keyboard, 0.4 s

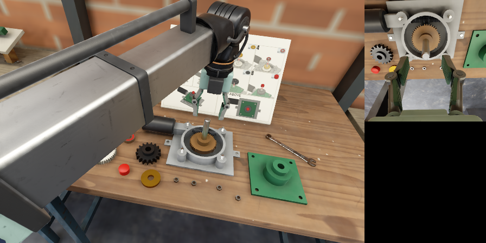R 95 355 429, -1 100 0, 99 1 -16, 58. Base. Camera 512, 4 68 74, 100 -6 0

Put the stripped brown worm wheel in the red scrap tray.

> f21
